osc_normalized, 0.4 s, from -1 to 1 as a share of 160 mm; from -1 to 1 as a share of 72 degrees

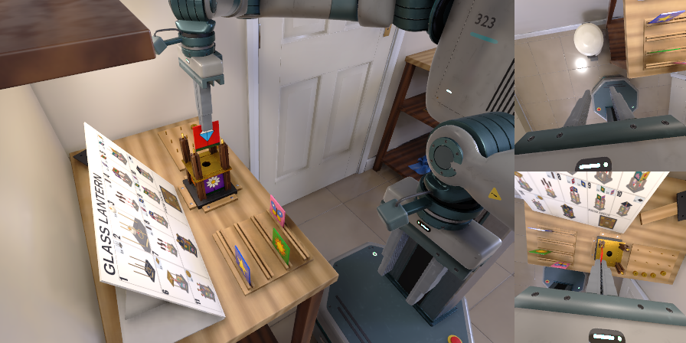R 556 -335 242, 3 1 -100, 8 -100 0, 2. L 407 140 178, 0 0 -100, 6 -100 0, 46. Base. Camera 719 265 630, -33 -67 -66, -90 45 -1

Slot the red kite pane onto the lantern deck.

[-0.002, 0.000, -0.032, 0.000, 0.000, 0.000, 1.00, 0.000, 0.000, 0.000, 0.000, 0.000, 0.000, 0.29, 0.000, 0.000, 0.000]
